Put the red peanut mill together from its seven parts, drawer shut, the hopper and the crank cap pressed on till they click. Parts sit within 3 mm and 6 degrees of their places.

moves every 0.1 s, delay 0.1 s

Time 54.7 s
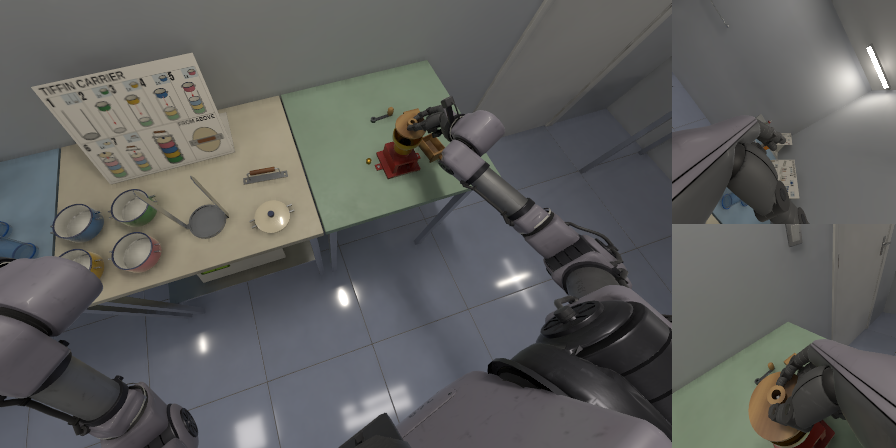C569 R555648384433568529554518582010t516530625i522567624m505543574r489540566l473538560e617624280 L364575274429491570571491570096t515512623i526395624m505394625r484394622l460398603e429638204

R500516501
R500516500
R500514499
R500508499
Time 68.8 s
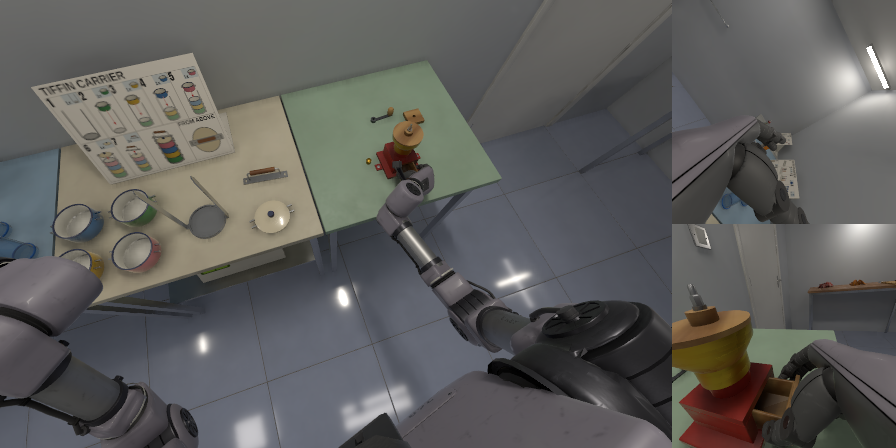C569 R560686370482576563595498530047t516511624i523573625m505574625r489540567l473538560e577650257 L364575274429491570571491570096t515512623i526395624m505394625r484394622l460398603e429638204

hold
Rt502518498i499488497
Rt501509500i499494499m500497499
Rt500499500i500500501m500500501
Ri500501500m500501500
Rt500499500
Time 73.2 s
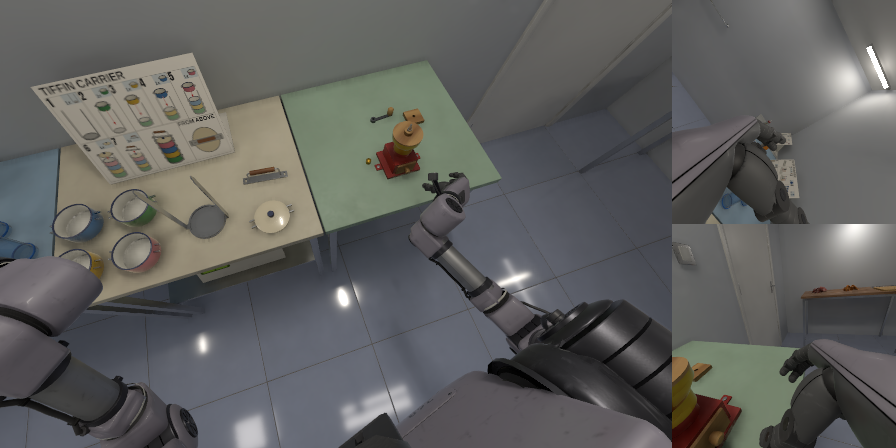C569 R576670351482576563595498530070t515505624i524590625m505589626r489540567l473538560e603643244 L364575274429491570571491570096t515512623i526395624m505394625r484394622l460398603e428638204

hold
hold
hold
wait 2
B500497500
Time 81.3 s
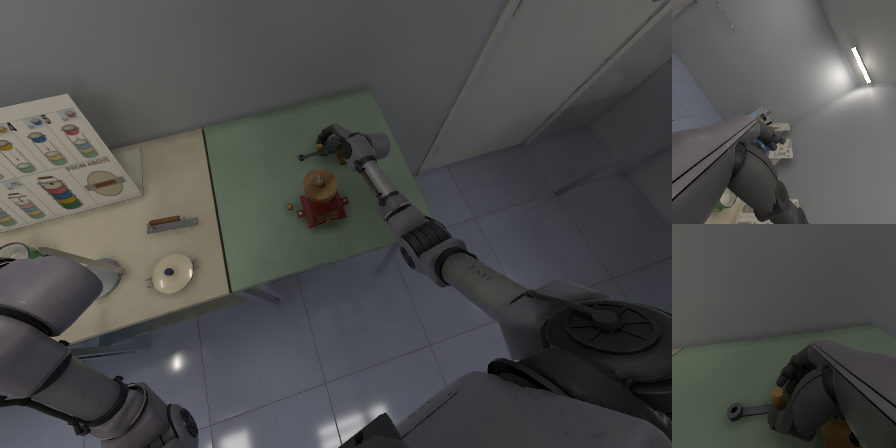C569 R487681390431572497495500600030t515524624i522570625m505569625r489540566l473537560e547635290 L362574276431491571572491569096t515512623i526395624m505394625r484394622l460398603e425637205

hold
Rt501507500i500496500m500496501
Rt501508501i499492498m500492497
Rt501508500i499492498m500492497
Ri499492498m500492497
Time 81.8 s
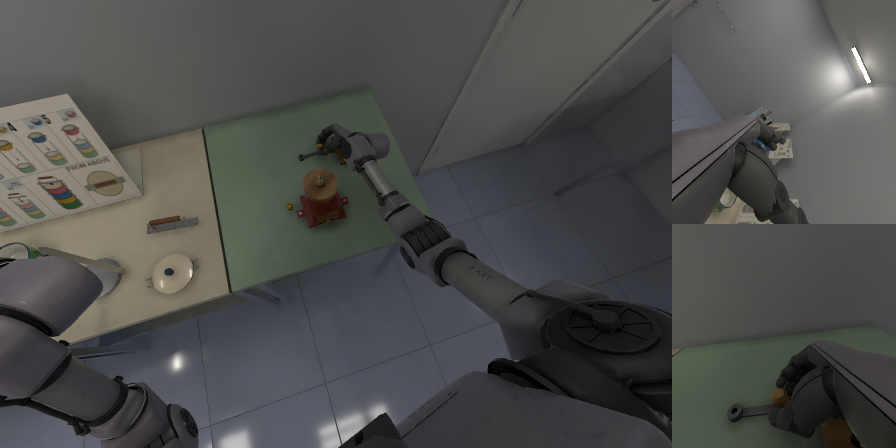C569 R487681390431572497495500600022t516529624i522566625m505565625r489540566l473537560e547634290 L362574276431491571572491569096t515512623i526395624m505394625r484394622l460398603e425637205

Rt501507499i499492497m500492496
Rt502511498i499492497m500492496
Rt502516497
hold
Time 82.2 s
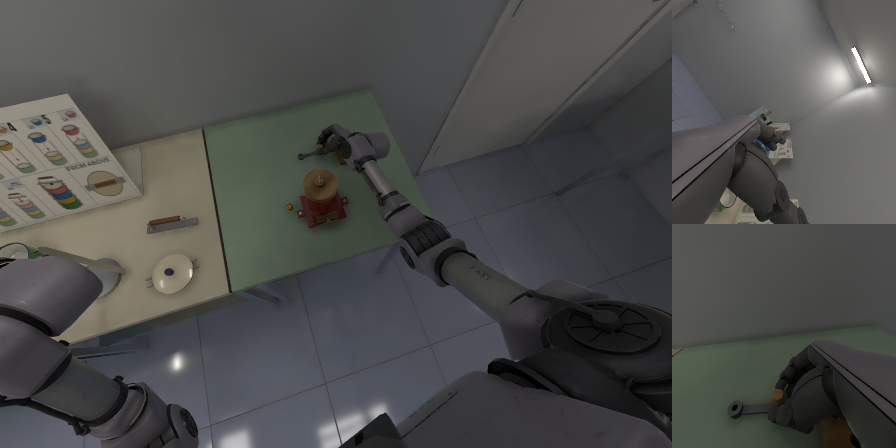C569 R487681390431572497495500600017t516528626i522560623m505560622r489540566l473537560e547634290 L362574276431491571572491569096t515512623i526395624m505394625r484394622l460398603e425637205

Rt502517496
Rm500494498
hold
hold
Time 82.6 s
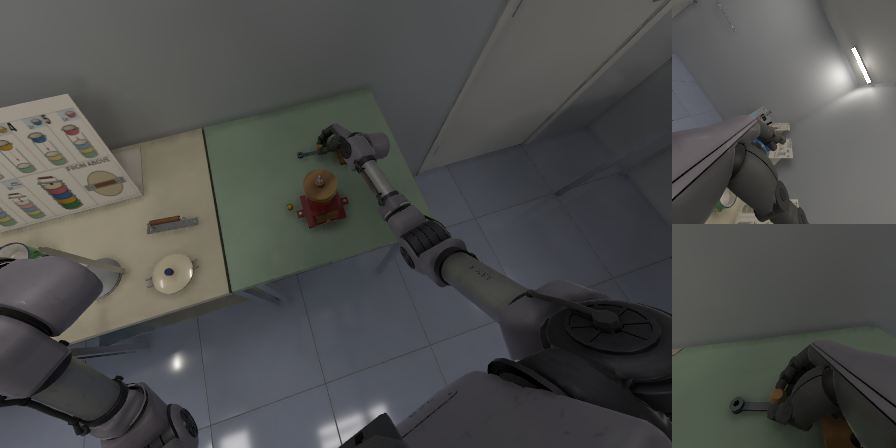C569 R487681390431572497495500600016t517529626i522561623m505560622r489540566l473537560e547634290 L362574276431491571572491569096t515512623i526395624m505394625r484394622l460398603e425637205

R500484499
R501468497
R504455492
R506452486499499499500
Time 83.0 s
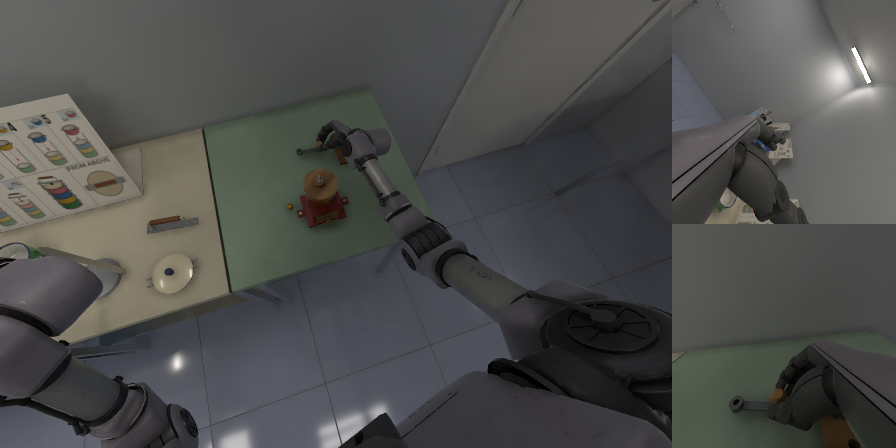C569 R487674389431572497495500600016t517530626i522561623m505560622r489540566l473537560e548635289 L362574276431491571572491569096t515512623i526395624m505394625r484394622l460398603e425637205

R508449481
R509449479499498500500
R510452476499498500500
R511455472498498500500
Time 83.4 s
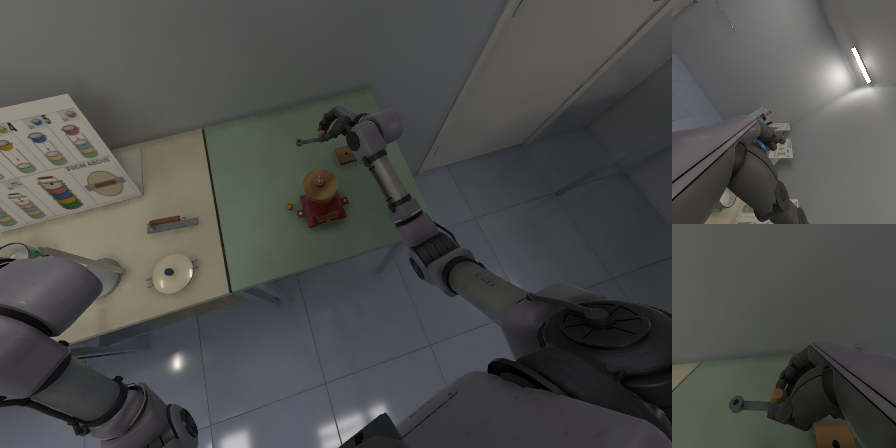C569 R490654382431573496495501600016t517530626i522561623m505560622r489540566l473537560e553639285 L362574276431491571572491569096t515512623i526395624m505394625r484394622l460398603e425637205

R514460465498498500500
R516466461498497500500
R518473455498496499500
R519479454498496499500
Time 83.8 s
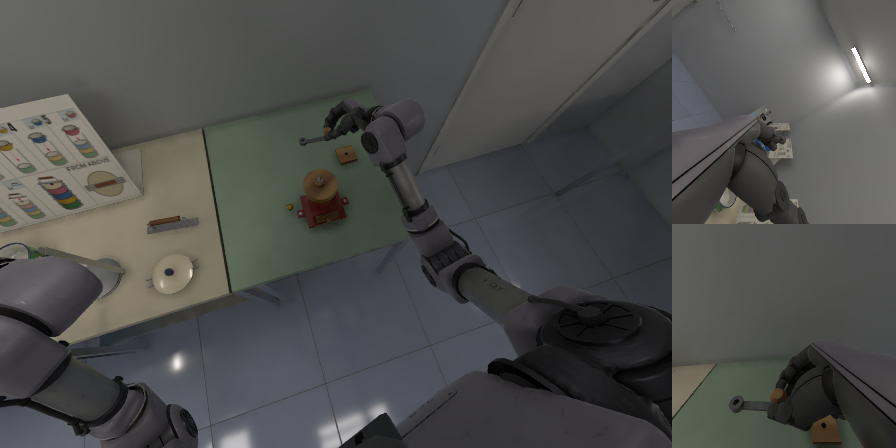C569 R496637368432573493493502600016t517530626i522561623m505560622r489540566l473537560e561641281 L362574276431491571572491569096t515512623i526395624m505394625r484394622l460398603e425637204

R519484454497497500500
R518487456497497500500
R513497468498497499500
R508506480
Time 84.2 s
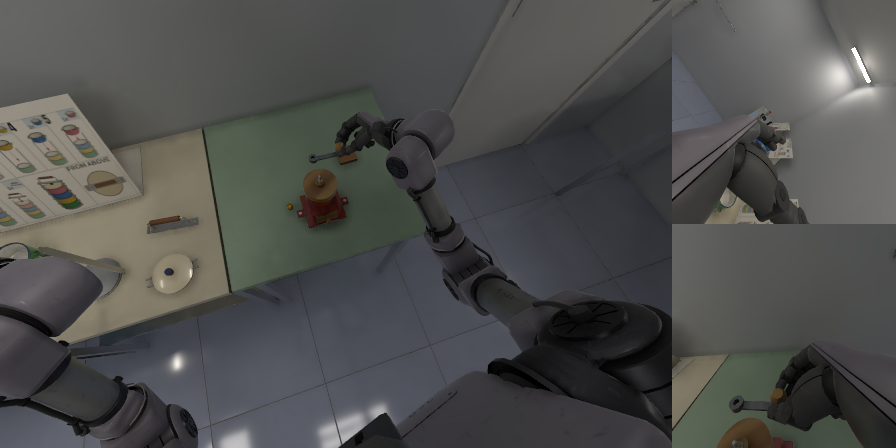C569 R504630350433573489489505599016t517530626i522561623m505560622r489540566l473537560e573644274 L362574276431491572572491569096t515512623i526395624m505394625r484394622l460398603e425637205

R504508491
R502505496499499500500
hold
hold
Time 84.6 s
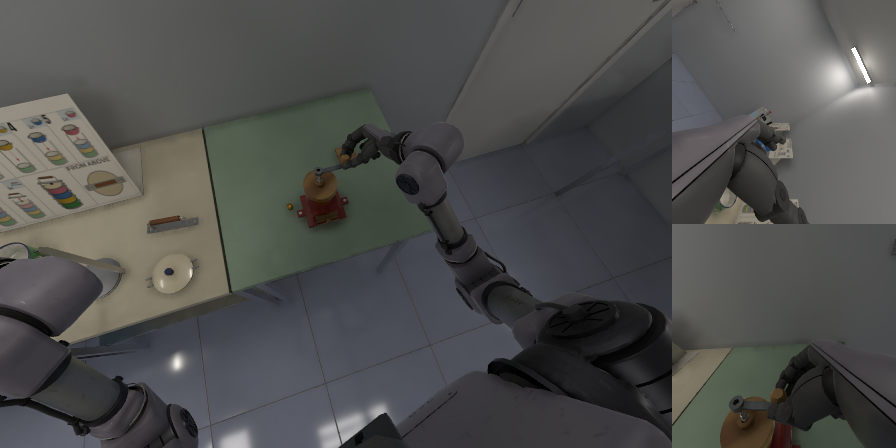C569 R506632344434574487488506599016t517530626i522561623m505560622r489540566l473537560e579644271 L362574276431491571572491569096t515512623i526395624m505394625r484394622l460398603e425637205

hold
R500500499
hold
hold
hold
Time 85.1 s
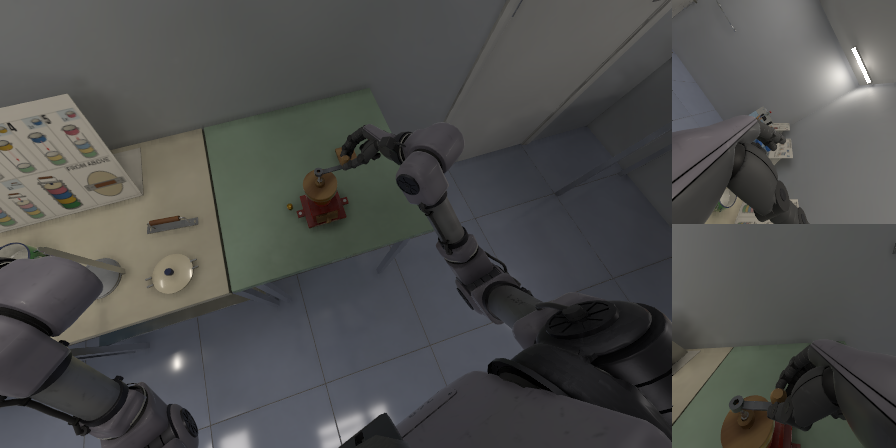C569 R506632344434574487487506599016t517530626i522561623m505560622r489540566l473537560e579644270 L362574276431491571572491569096t515512623i526395624m505394625r484394622l460398603e425637205

R500504500501499500500
R500509500501498499500
R500511500501498499500
R500509500
R500509501
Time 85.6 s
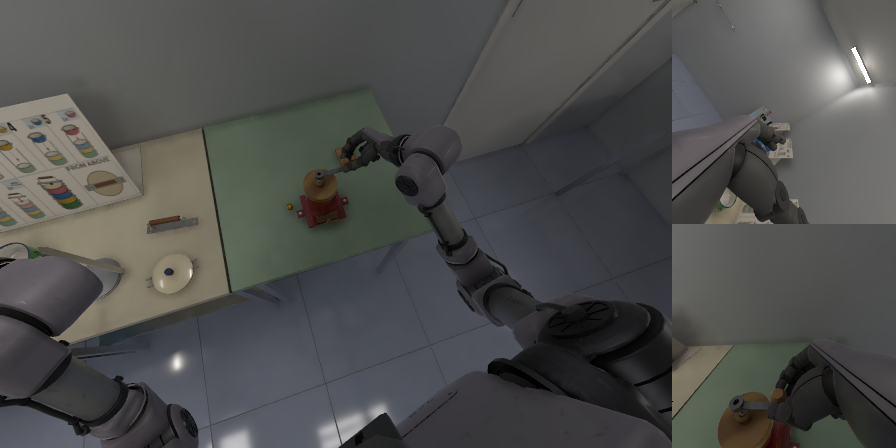C569 R506635344435574486485505599016t517530626i522561623m505560622r489540566l473537560e579645269 L362574276431491571572491569096t515512623i526395624m505394625r484394622l460398603e425637205

R500508500
R500508500
R500507500
R500504500
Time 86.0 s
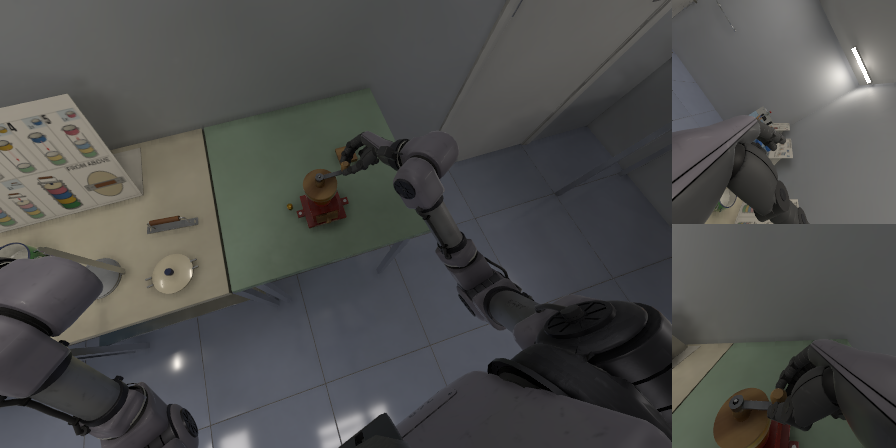C569 R506638344435575486485505599016t517530626i522561623m505560622r489540566l473537560e580645267 L362574276431491571572491569096t515512623i526395624m505394625r484394622l460398603e425637205

hold
R500500500
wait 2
Rt500502499i500497499m500497499
Rt500499500i500499500m500499500
Ri500501500m500501500
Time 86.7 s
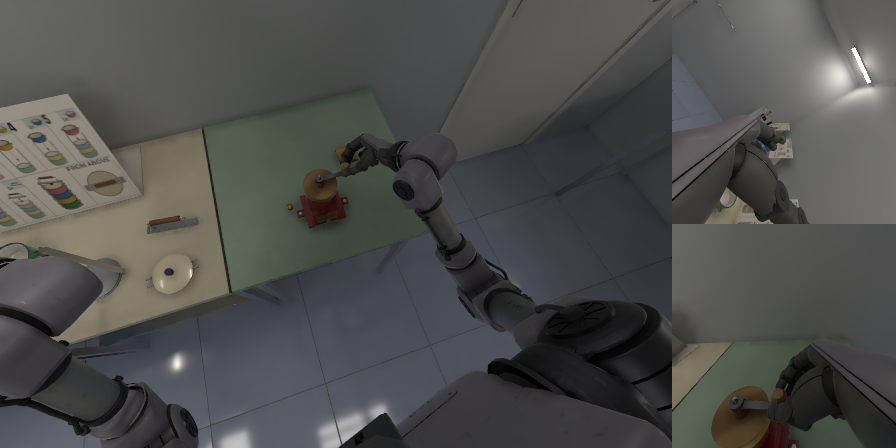C569 R506639344435574486485505599016t517529626i522561623m505560622r489540566l473537560e580646266 L362574276431491571572491569096t515512623i526395624m505394625r484394622l460398603e425637205

Rm500502500
Rt500501500i500502500m500502500
Rt500499500m500502500
Rt500495499i500505500m500505500
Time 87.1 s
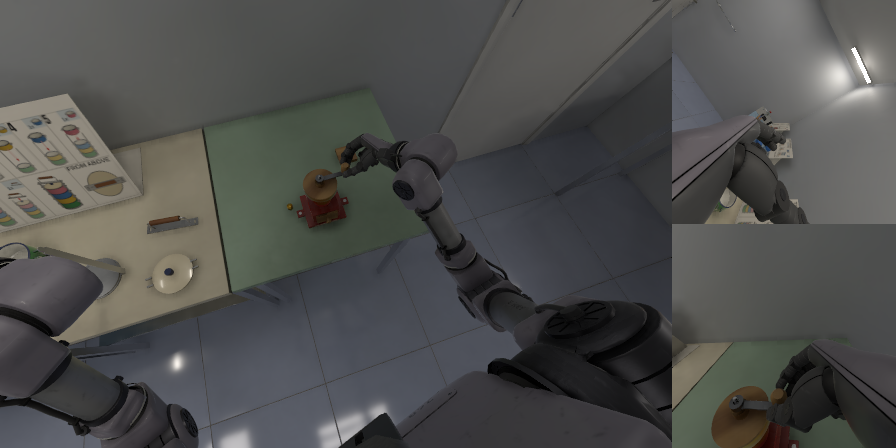C569 R506639344435574486485505599019t517528626i522563623m505561622r489540566l473537560e580646266 L362574276431491571572491569096t515512623i526395624m505394625r484394622l460398603e425637205

Rt499491499i501511502m500510502
Rt498493499i501511502m500511503
Rt498497499
Rm500503501
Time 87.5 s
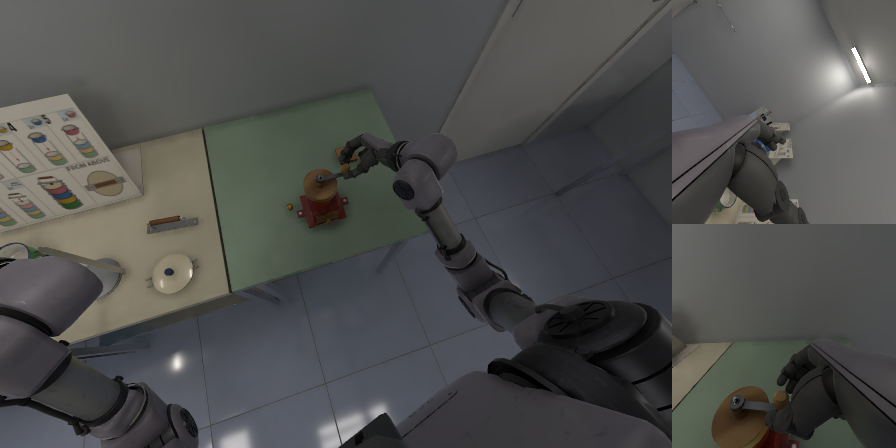C569 R506639344435574486485505599036t516521625i523572625m505571624r489540566l473537560e580646266 L362574276431491571572491569096t515512623i526395624m505394625r484394622l460398603e425637205

Ri500499500m500499500
R503495501
R509485502i500498500
R514477503i500498500
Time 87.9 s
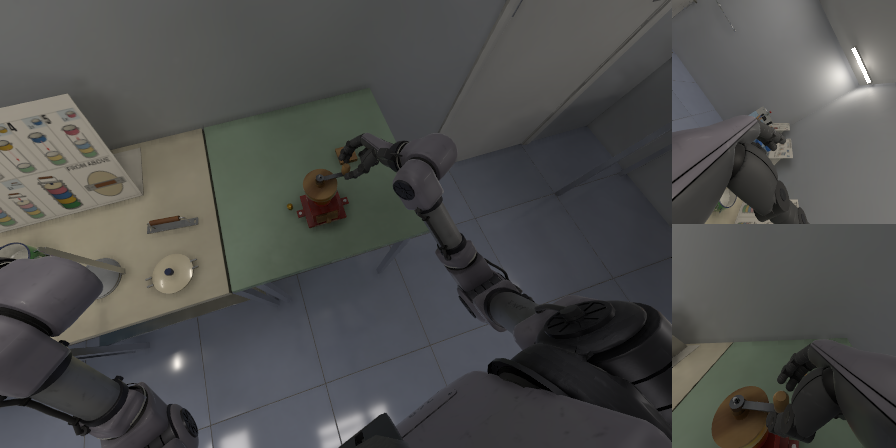C569 R506639344435574486485505599037t515521625i523574625m505573625r489540566l473537560e580645267 L362574276431491571572491569096t515512623i526395624m505394625r484394622l460398603e425637205

R515476503
R511482502
R506490501
R503496501
